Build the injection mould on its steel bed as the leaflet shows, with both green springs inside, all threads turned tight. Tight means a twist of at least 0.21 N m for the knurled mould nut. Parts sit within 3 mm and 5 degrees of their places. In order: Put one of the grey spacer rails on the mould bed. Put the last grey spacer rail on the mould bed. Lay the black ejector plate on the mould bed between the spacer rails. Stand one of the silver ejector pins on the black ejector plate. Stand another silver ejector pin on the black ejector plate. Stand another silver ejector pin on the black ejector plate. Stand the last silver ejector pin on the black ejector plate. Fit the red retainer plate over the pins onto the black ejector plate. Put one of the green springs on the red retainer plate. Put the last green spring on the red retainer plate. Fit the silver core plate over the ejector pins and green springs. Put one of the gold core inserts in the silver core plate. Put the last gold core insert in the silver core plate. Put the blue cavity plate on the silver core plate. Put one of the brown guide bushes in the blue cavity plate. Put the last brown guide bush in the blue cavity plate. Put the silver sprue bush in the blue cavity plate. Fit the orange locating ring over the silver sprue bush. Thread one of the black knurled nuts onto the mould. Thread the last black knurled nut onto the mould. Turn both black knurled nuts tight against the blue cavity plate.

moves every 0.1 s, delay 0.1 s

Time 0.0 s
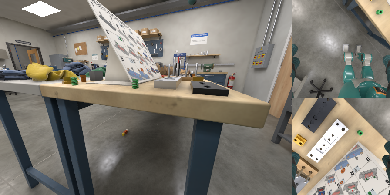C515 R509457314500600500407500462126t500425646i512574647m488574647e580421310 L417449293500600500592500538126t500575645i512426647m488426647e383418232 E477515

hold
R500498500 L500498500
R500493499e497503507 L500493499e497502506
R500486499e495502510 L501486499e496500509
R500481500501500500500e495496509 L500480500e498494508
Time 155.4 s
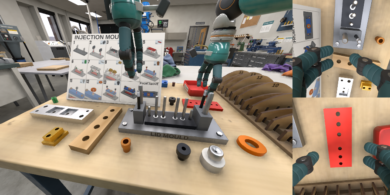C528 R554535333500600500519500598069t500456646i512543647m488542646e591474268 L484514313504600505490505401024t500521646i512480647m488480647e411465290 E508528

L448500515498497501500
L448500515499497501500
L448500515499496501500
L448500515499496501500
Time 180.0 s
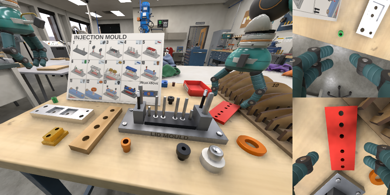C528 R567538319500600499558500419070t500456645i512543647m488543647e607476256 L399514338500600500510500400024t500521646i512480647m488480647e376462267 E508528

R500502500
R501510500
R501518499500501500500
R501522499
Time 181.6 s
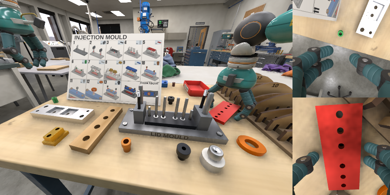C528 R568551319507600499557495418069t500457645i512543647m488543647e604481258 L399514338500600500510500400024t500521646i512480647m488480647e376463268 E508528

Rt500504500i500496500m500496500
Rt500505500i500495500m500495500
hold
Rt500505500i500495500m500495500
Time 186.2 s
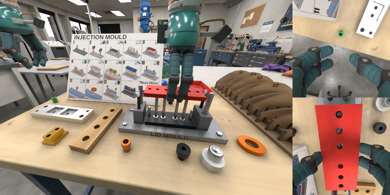C528 R515526304500600500489500401050t500465645i512532646m488532646e582472272 L399514338500600500510500400024t500521646i512480647m488480647e376462267 E508528

R499509501
R499506500
R500503500
hold
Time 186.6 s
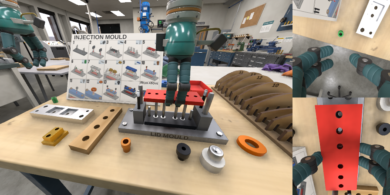C528 R515529304501600501489501401050t500465645i512532646m488532646e582473272 L399514338500600500510500400024t500521646i512480647m488480647e376462267 E508528

hold
R500508500
R500516500
R500519500
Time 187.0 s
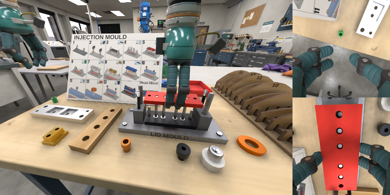C528 R515532304501600501489501401050t500465645i512532646m488532646e582475272 L399514338500600500510500400024t500521646i512480647m488480647e376462268 E508528

R500515500
R500512500
R500509500
R500512500
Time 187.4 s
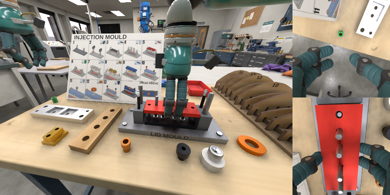C528 R515538304501600501489501401050t500465645i512532646m488532646e582478272 L399514338500600500510500400024t500521646i512480647m488480647e376462268 E508528

R500516500
R500516500
R500511500
R500506500
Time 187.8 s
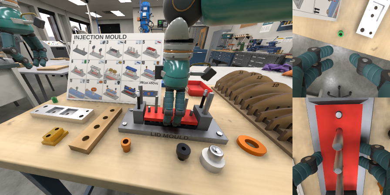C528 R515544304501600501489501401050t500465645i512532646m488532646e581482271 L399514338500600500510500400024t500521646i512480647m488480647e376462267 E508528

hold
hold
hold
Rt500512498i500491498m500491498 L500512500
Rt500499500i500499500m500499500 L500525500
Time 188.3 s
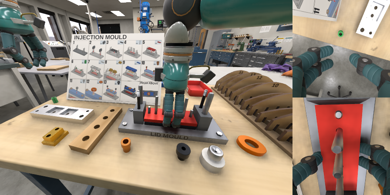C528 R515545304501600501489501401050t500465645i512532646m488532646e581482271 L399514339500600500510500400024t500521646i512480647m488480647e376463267 E508528

Rt500498500i500501500m500501500 L500537500
R500499500t500497500i500503500m500503500 L500541501
R501489500t500497500i500504500m500504500 L500537500
R500476500t500494500i500509500m500509500 L500525500
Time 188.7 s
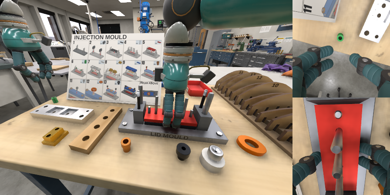C528 R515544304501600501489501401056t500461645i512534646m488534646e582481271 L399530338500600500510500400024t500521646i512480647m488480647e376469268 E508528

R500463500i500507500 L500513500
R500456500t500497500
R500453500499500500500
R500455500
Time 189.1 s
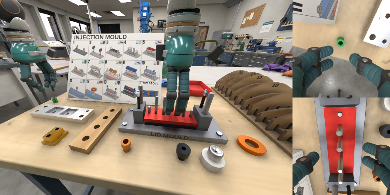C528 R515528304501600501489501401068t500457645i512541646m488541646e582471272 L399535339500600500510500400024t500521646i512480647m488480647e376471268 E508528

R500465500499500501500
R500475500
R500487500
R500495500 L500500500
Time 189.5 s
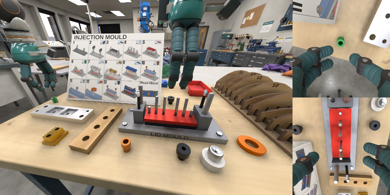C528 R515514304500600500489500401068t500457645i512542646m488542646e582465272 L399535339500600500510500400024t500521646i512480647m488480647e376471268 E508528

hold
hold
L500509501
L501519501
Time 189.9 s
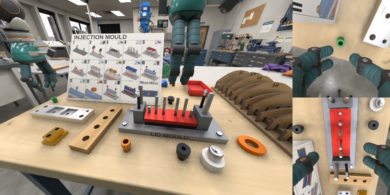C528 R515514304500600500489500401068t500457645i512542646m488542646e582465272 L399536339500600500510500400024t500521646i512480647m488480647e376472268 E508528

L501524501
L500522501
L500518501
L500514500
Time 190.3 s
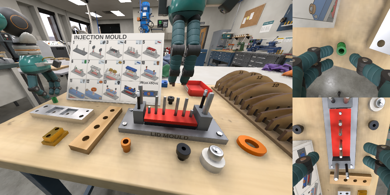C528 R515514304500600500489500401068t500457645i512542646m488542646e582465272 L399546339500600500510500400024t500521646i512480647m488480647e377476268 E508528

L500508500
hold
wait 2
Lt500494500i500504501m500496500
hold
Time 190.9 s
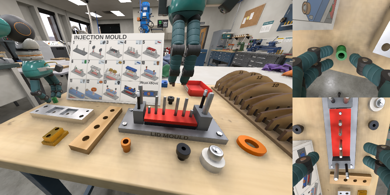C528 R515514304500600500489500401068t500457645i512542646m488542646e582465272 L399548339500600500510500400024t500521646i512480647m488480647e377477269 E508528

Lt500494500m500496500
Li500506499m500495500
Lt500498500i500506499m500495500
Li500506499m500495500
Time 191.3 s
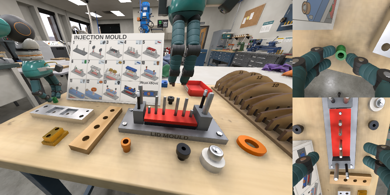C528 R515514304500600500489500401068t500457645i512542646m488542646e582465272 L399548339500600500510500400018t500515646i512485647m488475647e377477269 E508528

Li500506499m500495500
Lt500497499i500507498
Lt500496499
Lt500495498
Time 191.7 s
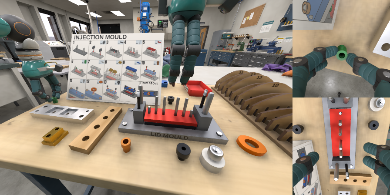C528 R515514304500600500489500401068t500457645i512542646m488542646e582465272 L399548339500600500510500400020t500515646i512488647m488470647e377477269 E508528

Lt500494498
Lt500493497
R502500499 L500498500
R510500495 L500487500
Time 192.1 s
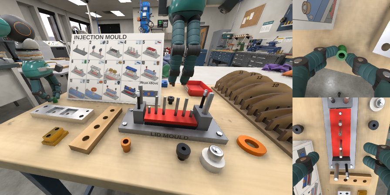C528 R515514304500600500489500401068t500457645i512542646m488542646e582465272 L399548339500600500510500400019t500514645i512487648m488469647e377477269 E508528

R520500489 L500474500
R530500482 L501460500
R538501478 L502451499
R542500476 L509449497
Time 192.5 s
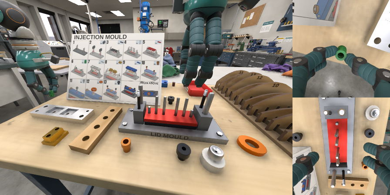C528 R525514298500600500489500401068t500457645i512542646m488542646e595466266 L399535339500600500510500400018t500513645i512487648m488469647e376470268 E508528

R542500476 L520455495
R543501476e540495468 L532465491501500500500
R543500476 L543476488
R544500475 L550485486501500499500
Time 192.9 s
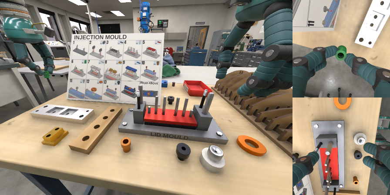C528 R543514288500600500488500401068t500457645i512542646m488542646e612464252 L409517336500600502510502400018t500513645i512487648m488469647e377464268 E508528

R543500476 L552491486501500499500
R541500477 L551495485502500499500
R538500478 L552498485
R530500483 L552500485501500499500e517500515
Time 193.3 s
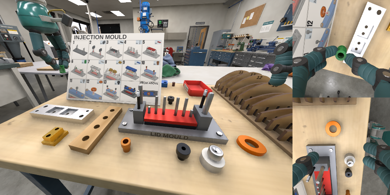C528 R561514277500600500488500401068t500457645i512542646m488542646e625461234 L432513329501600504510504401018t500513645i512487648m488469647e382464273 E508528

R521500488 L552501485501500499500
R511500494 L551500486502499499500
L552501486
L552500486501500499500
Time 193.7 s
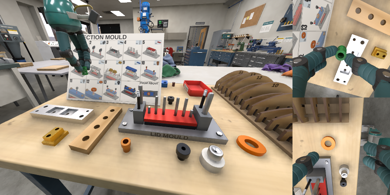C528 R569514273500600500489500401068t500457645i512542646m488542646e628459227 L454514323502600507511506401018t500513645i512487648m488469647e392465281 E508528

L552500485502500499500
L552500484502500499500
L551500485502500499500
L552500485
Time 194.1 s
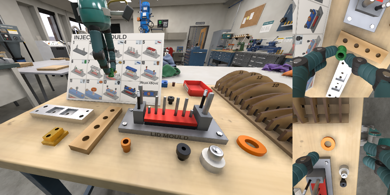C528 R569514273500600500489500401068t500457645i512542646m488542646e628459227 L477514316502600509511508401018t500513645i512487648m488469647e407467289 E508528

L553500485502500499500
L551500486
L552500485502500499500
L551500485502500499500
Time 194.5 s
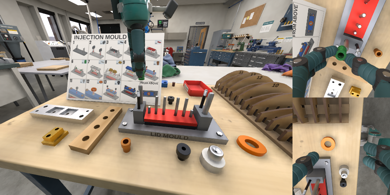C528 R569514273500600500489500401068t500457645i512542646m488542646e628459227 L499514310503599511511510401018t500513645i512487648m488469647e426467294 E508528

L552500484502500499500
L552500485502500499500
L549503486502500499500
L532517490
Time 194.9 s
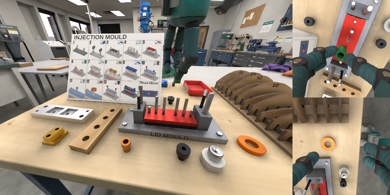C528 R569514273500600500489500401068t500457645i512542646m488542646e628459227 L521514303504599514511513401018t500513645i512487648m488469647e447466294 E508528

L516529495
L504531500
L500525500
L500515500
